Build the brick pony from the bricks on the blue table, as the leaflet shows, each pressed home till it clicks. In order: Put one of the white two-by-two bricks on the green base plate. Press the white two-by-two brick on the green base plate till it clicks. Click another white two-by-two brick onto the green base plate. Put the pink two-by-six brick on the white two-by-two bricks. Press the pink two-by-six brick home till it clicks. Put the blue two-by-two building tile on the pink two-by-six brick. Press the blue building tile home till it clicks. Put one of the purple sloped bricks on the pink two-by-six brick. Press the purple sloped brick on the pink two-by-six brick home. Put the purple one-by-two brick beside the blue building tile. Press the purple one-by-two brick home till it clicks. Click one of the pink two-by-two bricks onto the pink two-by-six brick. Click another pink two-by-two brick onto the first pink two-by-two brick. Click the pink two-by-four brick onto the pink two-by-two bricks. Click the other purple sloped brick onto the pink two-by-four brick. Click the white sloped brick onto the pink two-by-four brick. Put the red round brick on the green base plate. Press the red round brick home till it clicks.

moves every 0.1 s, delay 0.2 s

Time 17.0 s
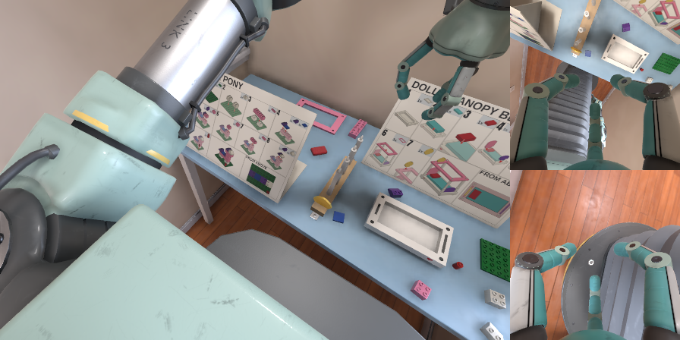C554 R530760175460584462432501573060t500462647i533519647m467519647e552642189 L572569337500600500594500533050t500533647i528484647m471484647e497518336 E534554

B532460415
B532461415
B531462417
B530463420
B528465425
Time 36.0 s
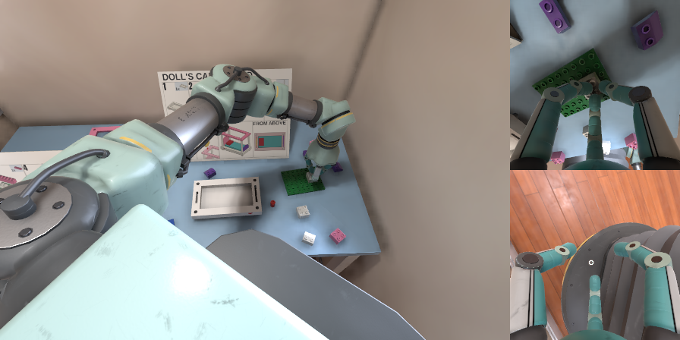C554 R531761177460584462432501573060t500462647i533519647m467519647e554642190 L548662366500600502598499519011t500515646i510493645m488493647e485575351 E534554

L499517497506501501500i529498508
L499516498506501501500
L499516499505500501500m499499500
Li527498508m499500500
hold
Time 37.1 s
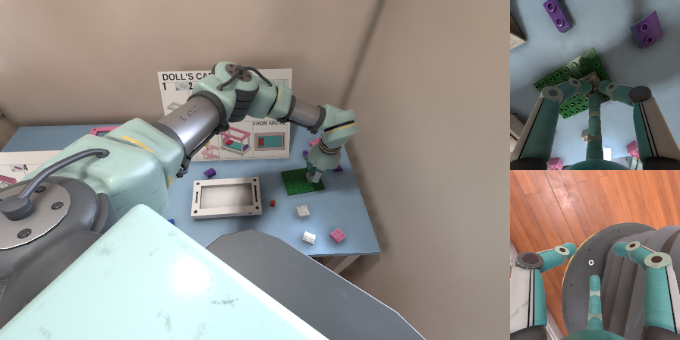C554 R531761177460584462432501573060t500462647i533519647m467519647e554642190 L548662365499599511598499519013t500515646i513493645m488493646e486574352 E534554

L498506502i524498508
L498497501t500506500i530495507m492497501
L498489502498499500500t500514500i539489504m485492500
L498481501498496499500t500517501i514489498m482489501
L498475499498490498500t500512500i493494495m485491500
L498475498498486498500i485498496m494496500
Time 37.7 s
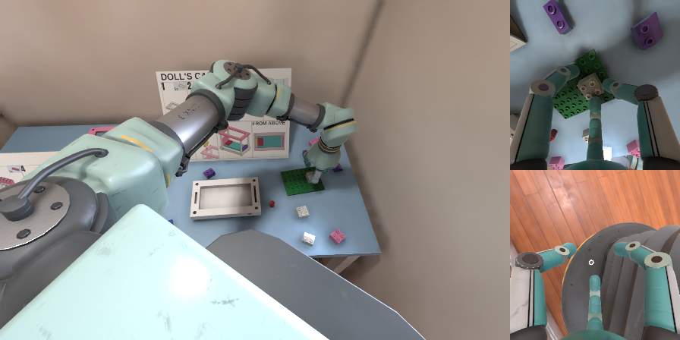C554 R530760175460583462432501573060t500462647i533519647m467519647e553642188 L547661364498600510598500519046t500524646i543487652m479489647e484573350 E534554

L499481498498488499500i489500497m500499500
L499490499
hold
Li499500500m501501500
hold
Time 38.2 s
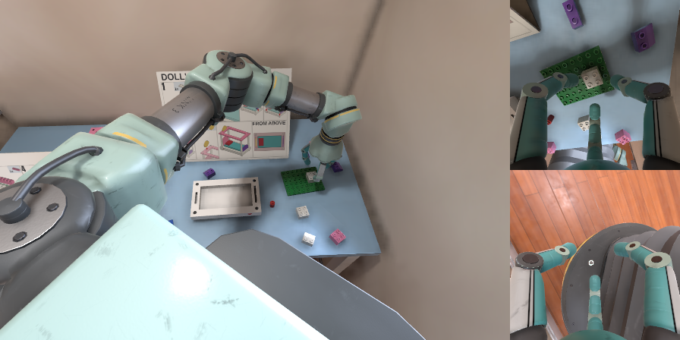C554 R530761175460584462432501573060t500462647i533519647m467519647e553642188 L547654364499600507595499531051t500533646i530483647m471483647e482569352 E534554

hold
B499501499
B494506491
B485514478
B475524464
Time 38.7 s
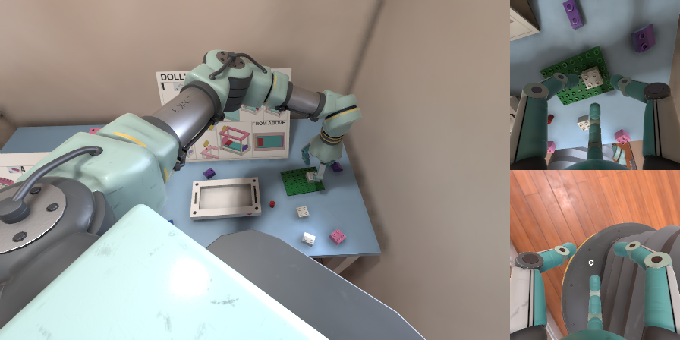C554 R530761175460584462432501573060t500462647i533519647m467519647e553642188 L546654363499600507595499532050t500533646i529483647m472484647e482569352 E534554

B467533451
B460541441
B456545434
B454547432
B456546433
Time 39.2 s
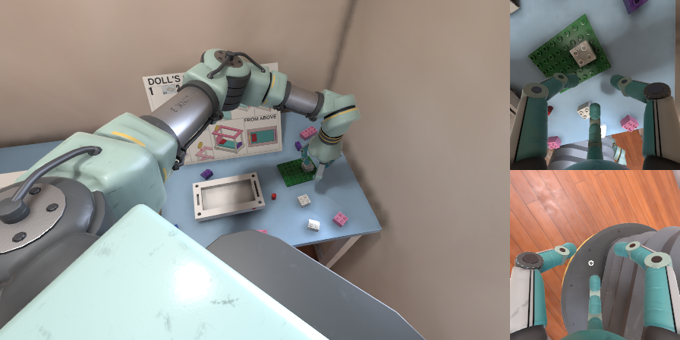C554 R529761175460584462432501573060t500462647i533519647m467519647e556642190 L546654363499600507595499532050t500533646i529483647m472484647e481569353 E534554

B459543438
B464536447
B471528458
B481519472
B491509486
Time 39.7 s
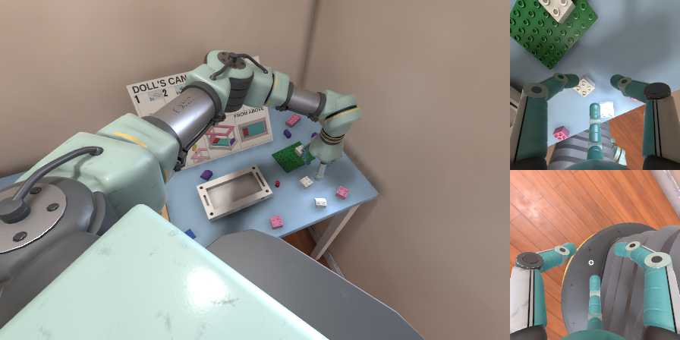C554 R531760176461584462432501573060t500462647i533519647m467519647e557642190 L547654364499600507595499532050t500533646i529483647m472484647e484570352 E534554

L503500500500499500500
hold
hold
hold
hold
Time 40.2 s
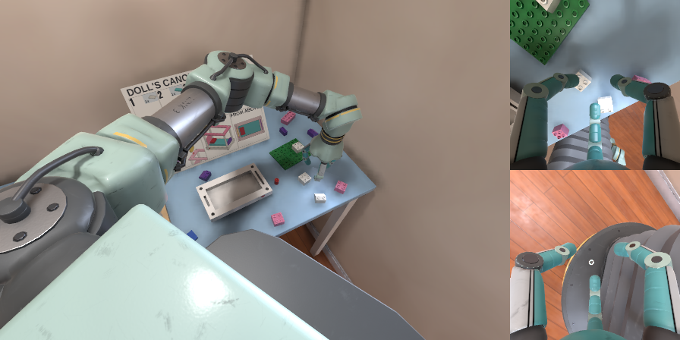C554 R530761175460583462432501573060t500462647i533519647m467519647e553642188 L547654364499600507595499532050t500533646i529483647m472484647e482570351 E534554

hold
hold
hold
hold
hold
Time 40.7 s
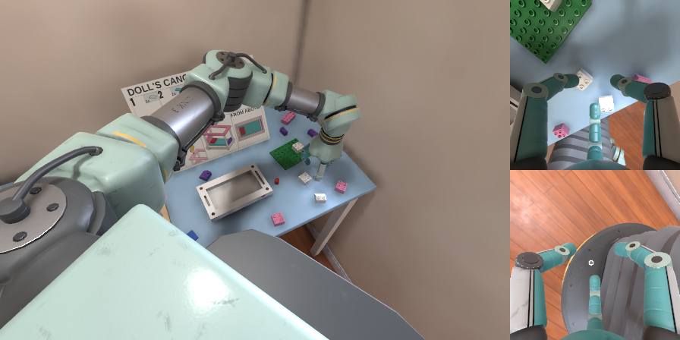C554 R530761175460584462432501573060t500462647i533519647m467519647e554642188 L547654364499600507595499533050t500533646i529483647m472484647e482569352 E534554

hold
hold
hold
L491499500498491499500
L482500500496482499500
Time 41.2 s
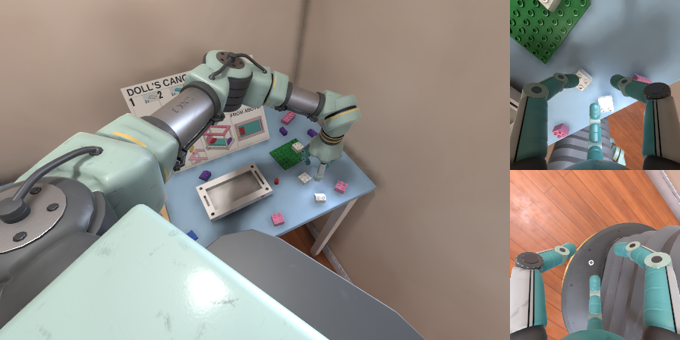C554 R530761175460584462432501573060t500462647i533519647m467519647e553642188 L547654363499600507595499532050t500533646i529483647m472484647e482569352 E534554

L476503499495475498500
L476505499494474498500
L483505499496481499500
hold
L496501499499495500500
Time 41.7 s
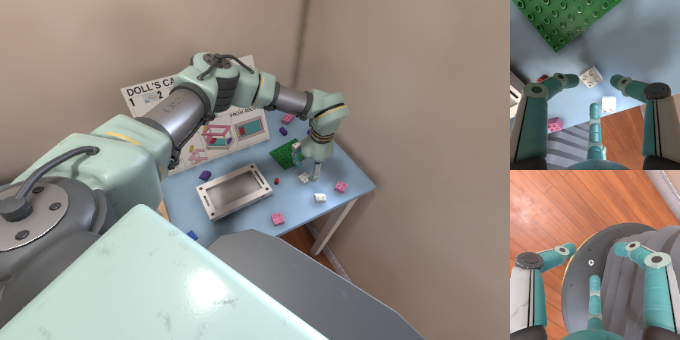C554 R530761175460584462432501573060t500462647i533519647m467519647e553642188 L540655363500600501584499554050t500533646i529483647m472484647e476571353 E534554

hold
L499499499
hold
L500500499
L500507498
L500515496
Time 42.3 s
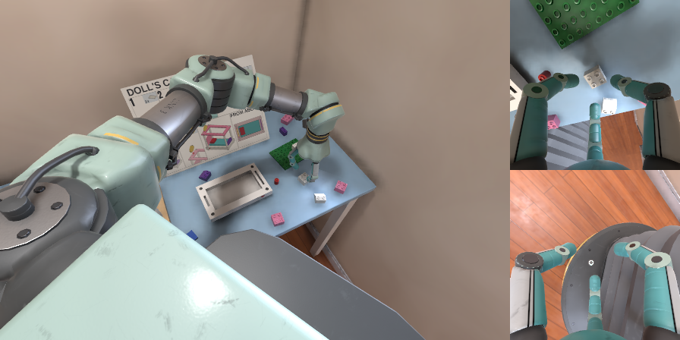C554 R530761175460584462432501573060t500462647i533519647m467519647e553642188 L539656363500600500580500560050t500533646i529483647m472484647e474572353 E534554

L500521496500501500500
L499523496
L499522497
L499518498
L499511499
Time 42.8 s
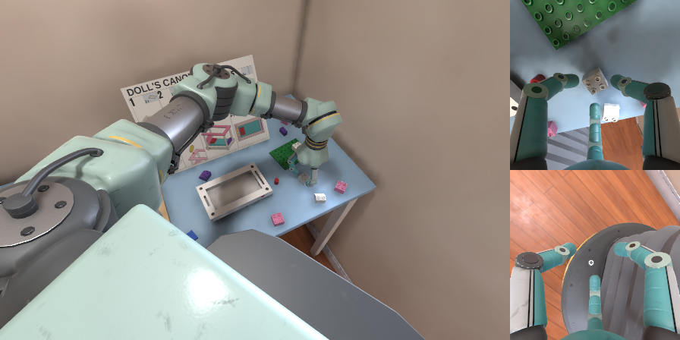C554 R530761175460584462432501573060t500462647i533519647m467519647e553642188 L539663362500600500580500559050t500533646i529483647m472484647e475576352 E534554

hold
hold
Lt500496500i496502500m504502500
Lt500489500i490506500m509505500
Lt500497500i496503499m505503499
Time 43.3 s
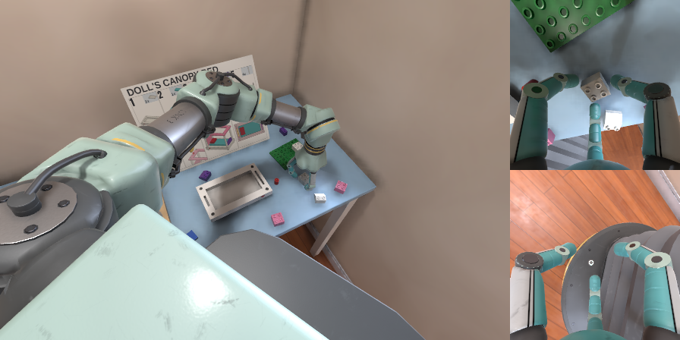C554 R530761175460584462432501573060t500462647i533519647m467519647e553642188 L539667362500600500580500559050t500533646i529483647m472484647e476579351 E534554

Lt500499500i498501500m502501500
Lt500499500i498501500m501501500
Lt500494499i494503498m506503498
Lt500493498i492504497m508504497
Lm508504497
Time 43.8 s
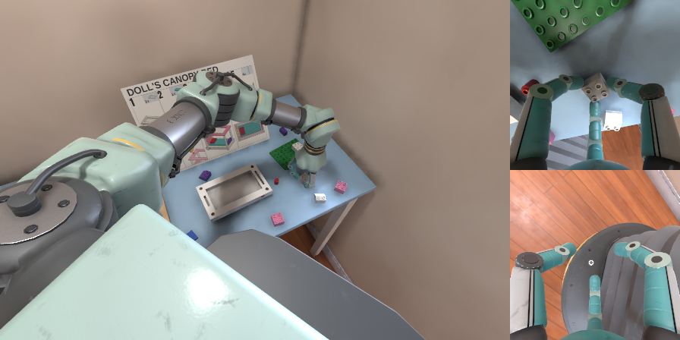C554 R530761175460584462432501573060t500462647i533519647m467519647e553642188 L539667362500600500580500559037t500526646i523487647m477487647e476579351 E534554

Li493504498
hold
hold
L500488500
L498476502
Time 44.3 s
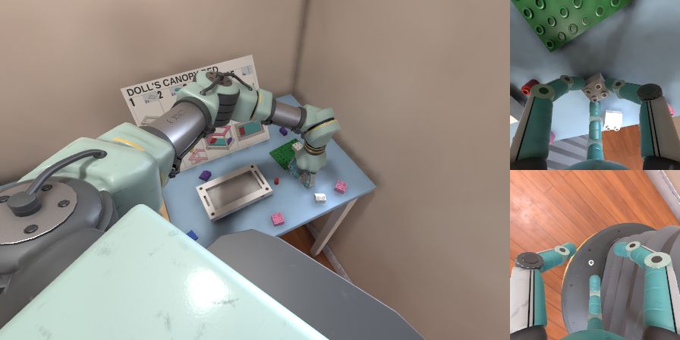C554 R530761175460584462432501573060t500462647i533519647m467519647e553642188 L539667362500600500580500559033t500524646i522488646m478488646e476579351 E534554

L492466512500501499500
L483464524500502499500
L474472539500503500500
L468482548500504500500
L467492550500504500500
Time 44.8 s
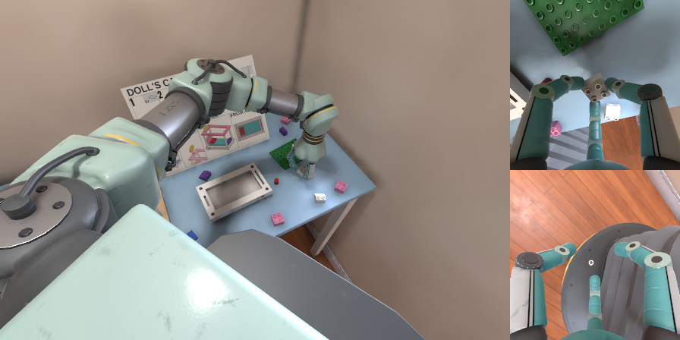C554 R530761175460584462432501573060t500462647i533519647m467519647e553642188 L536658367500600500581500558033t500524646i522488646m478488646e472574353 E534554

L469499547500504500500
L475503537
L482506527501503500500
L489505515
L494503507
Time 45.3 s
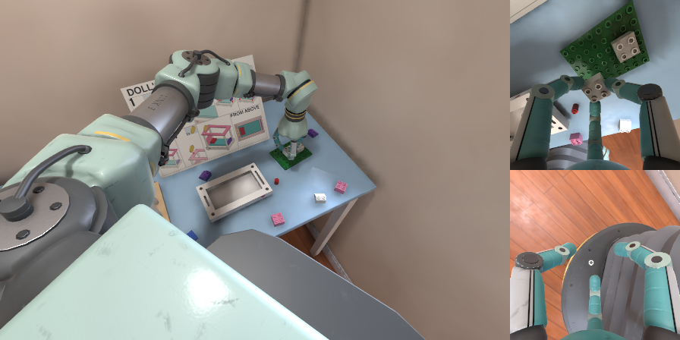C554 R530760175460584462432501573060t500462647i533519647m467519647e553642188 L525656384500600500584500554033t500524646i522488646m478488646e467571355 E534554

Li492503497
hold
hold
hold
L500509499500499501500
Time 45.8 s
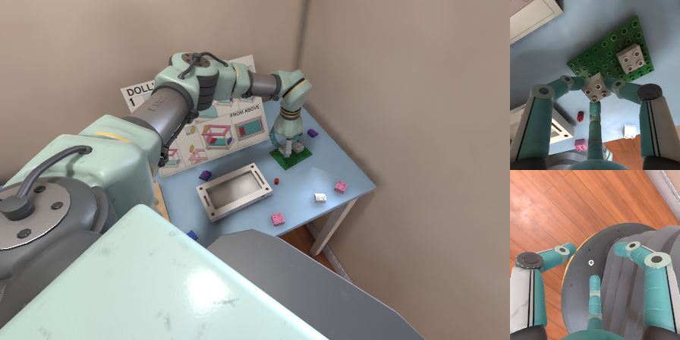C554 R530761175460584462432501573060t500462647i533519647m467519647e553642188 L523657387500600500585500553033t500524646i522488646m478488646e466572355 E534554

L501519499
L501521499
L500515499
L500508499501500501500
L500504499
L500503499
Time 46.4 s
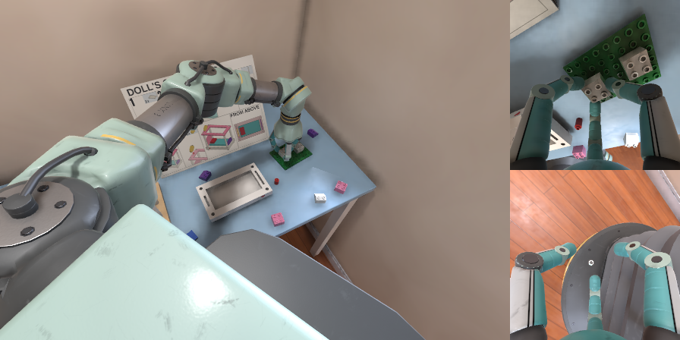C554 R530761175460584462432501573060t500462647i533519647m467519647e553642188 L523663387499600500584501554033t500524646i522488646m478488646e469575354 E534554

L499503499500500500500
hold
hold
hold
L499498499
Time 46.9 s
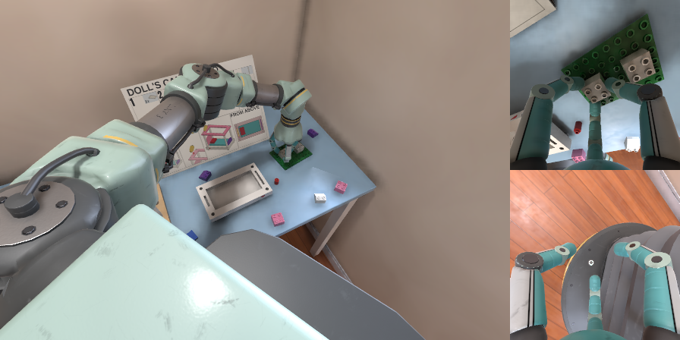C554 R530761175460584462432501573060t500462647i533519647m467519647e553642188 L524664388499600501584501554033t500524646i522488646m478488646e470576353 E534554

L499497499
L499496499
L499497499
L499498499
L499500499
L499501499
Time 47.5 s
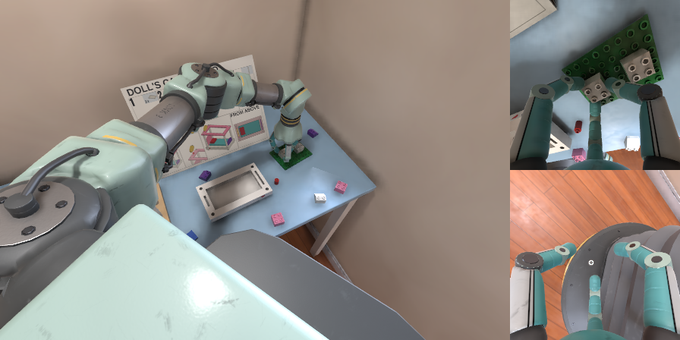C554 R530761175460584462432501573060t500462647i533519647m467519647e553642188 L523664388499600500584501554033t500524646i522488646m478488646e469576353 E534554

L500502499500501499500
hold
hold
hold
L500499498501500501500
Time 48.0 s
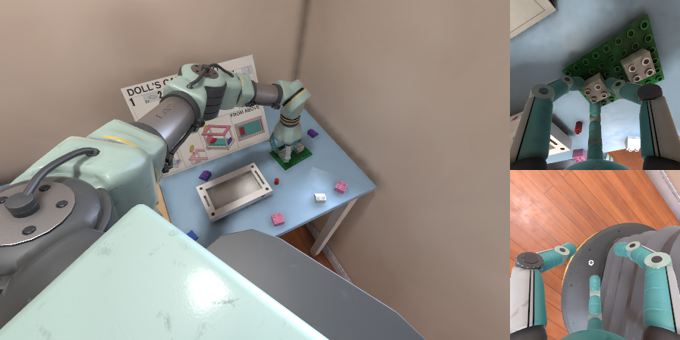C554 R530761175460584462432501573060t500462647i533519647m467519647e553642188 L523664388500600500585500553033t500524646i522487646m478488646e469576353 E534554

L500497498
Lm507502498
L500497498
L500498498
L500500498
L500501499
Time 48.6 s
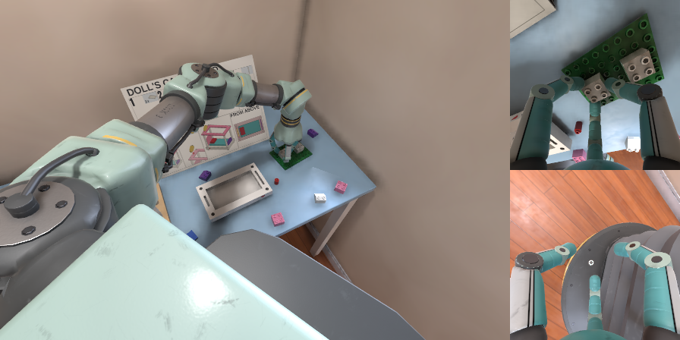C554 R530761175460584462432501573060t500462647i533519647m467519647e553642188 L523664387499600501585501553033t500524646i522487646m478488646e469576353 E534554

L500502499
hold
hold
hold
L499501499499501500500t500491496i485508493m515507493
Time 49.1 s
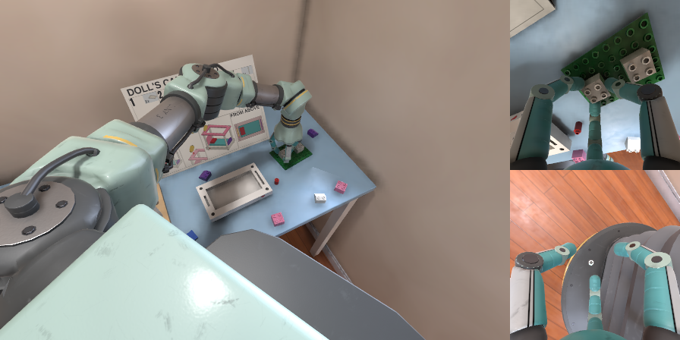C554 R530761175460584462432501573060t500462647i533519647m467519647e553642188 L524665388499600501585500553033t500524646i522487646m478487646e470576353 E534554

L499502499t500482492i475514486m525513486
L499503499t500477489i469518480m531517481
L499504499m531516481
L499506498
L499507498
L499508498
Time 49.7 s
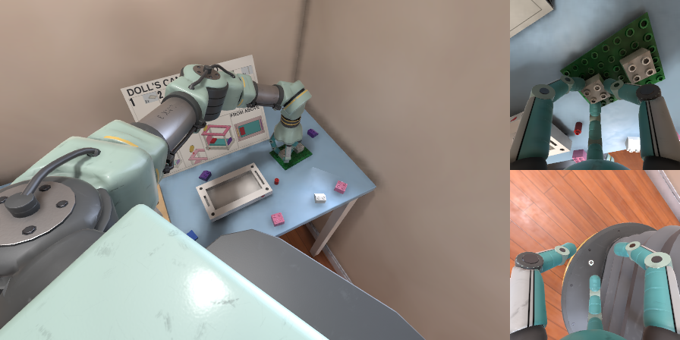C554 R530761175460584462432501573060t500462647i533519647m467519647e553642188 L524665388499600500585501553030t500521645i521488645m479488645e470577353 E534554

L499509499
L499509498
L498510498
hold
Lt500479489i471517481m529517481
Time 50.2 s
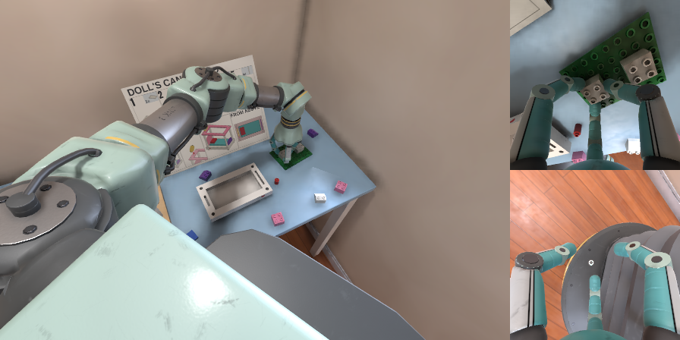C554 R530761176460584462432501573060t500462647i533519647m467519647e554642189 L524666388499600501585501553030t500521645i521488645m480488645e471578353 E534554

hold
hold
L498503498
L498498498t500484493i477513488m523513488
L498497498t500494498i492505497m508504497
Lt500501500i500499500m500499500
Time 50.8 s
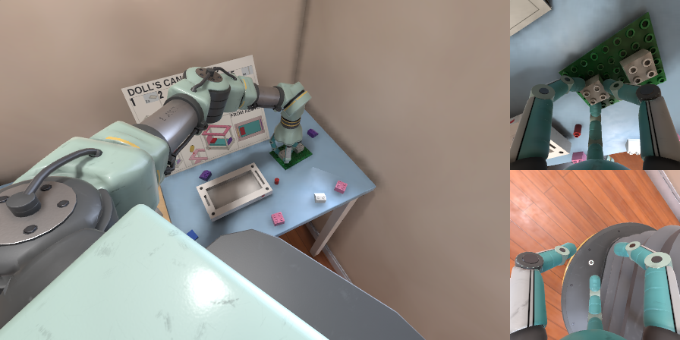C554 R530761176460584462432501573060t500462647i533519647m467519647e554642189 L524666388499600501585501553029t500521644i520488645m479489645e471578353 E534554

Lt500502500i501499500m499499500
Lt500502500i502499500m498499500
hold
Lt500501499
hold
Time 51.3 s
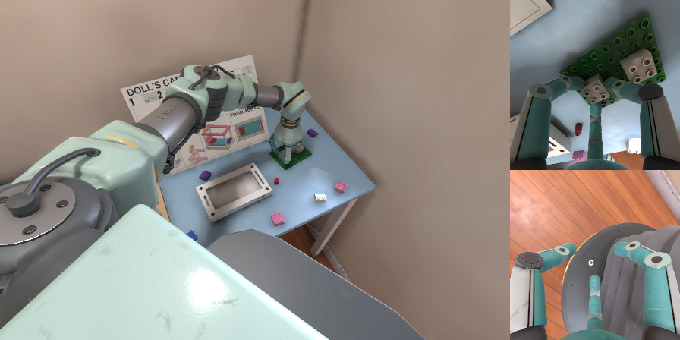C554 R530761175460584462432501573060t500462647i533519647m467519647e553642188 L524666387499600500585501553035t500524645i523486646m477488646e470577353 E534554

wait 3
L500485499500499500500t500510501i507496500m493495500
L500470499500497500500t500513502i510494501m491493501
L500449499500491500500t500512502m491494501
L499435498500484500500
L499426498500479500500m497498500
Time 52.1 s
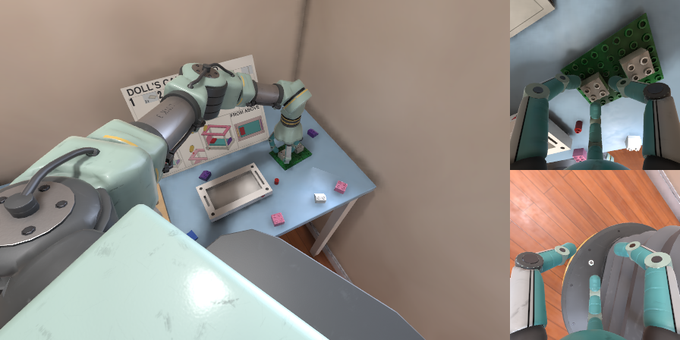C554 R530760175460584462432501573060t500462647i533519647m467519647e553642188 L524663387499600500585501553049t500533645i528483646m471484646e469575353 E534554

L499421498500476500500t500501500
L499420498500475500500t500501500i501500500
L499419498500475500500
L497419497500475500500
L493420493500475500500
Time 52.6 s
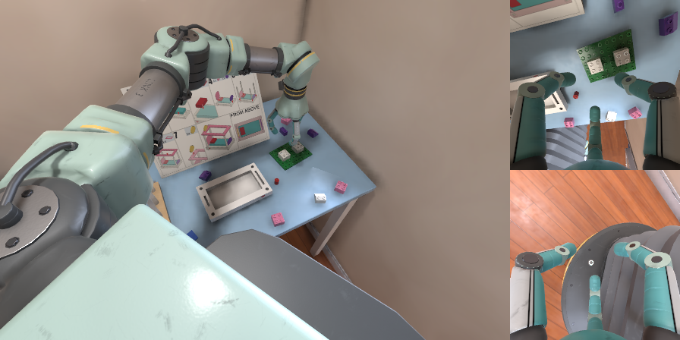C554 R530761175460584462432501573060t500462647i533519647m467519647e553642188 L524636387499600501568500573062t500539646i533481647m466480647e463559357 E534554

L484424486500475500500
L474430479500475500500
L462442470500475500500
L452455462499475500500
L444470456499475500500
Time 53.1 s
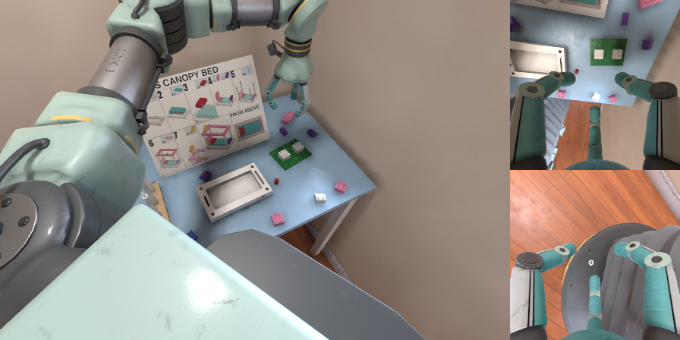C554 R530761175460584462432501573060t500462647i533519647m467519647e553642188 L520607385499600501540500591062t500539646i534481647m466480647e455542357 E534554

L439482453499475500500
L437491451500475500500
L436496450500475501500
L437499449500475501500
L437500450499475500500
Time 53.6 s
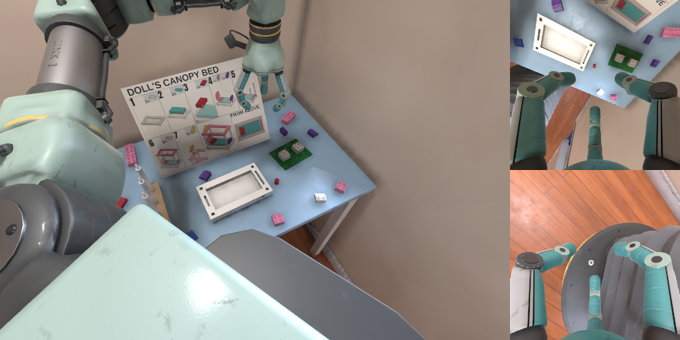C554 R530761175460584462432501573060t500462647i533519647m467519647e554642188 L500594369500600501508499600062t500539646i534481647m466480647e431537353 E534554

L436500451499475500500
L434500454499475500500
L431499460499475500500
L428500468499475501500
L425499482500475500500
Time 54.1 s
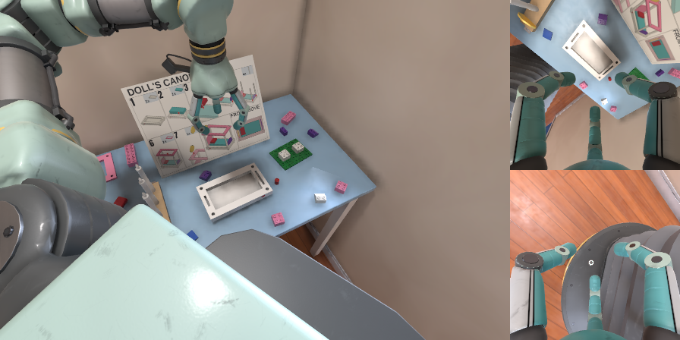C554 R530760175460584462432501573060t500462647i533519647m467519647e554642188 L475594351500600501474499597062t500539646i534481647m466480647e406542343 E534554

L424499496500475501500
L426499512500475500500
L429499526499475501500
L432499537500475501500
L435499544500475501500
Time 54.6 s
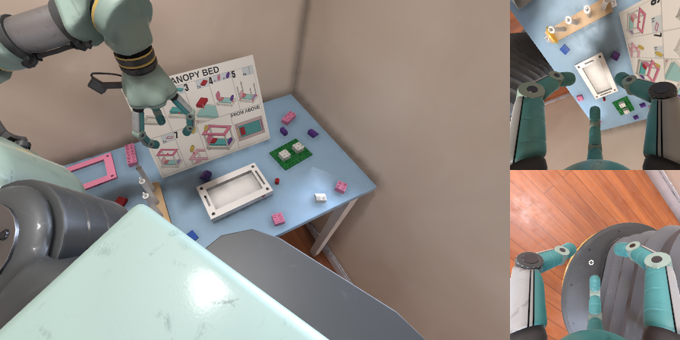C554 R531761175460584462432501573060t500462647i533519647m467519647e554642188 L447594345500600501444500583062t500539646i534481647m466480647e383551322 E534554

L437499548500475501500e492505485
L438499549500475501500e497504494
L438499550500475501500
L438501550501475501500
L439505550501475501500
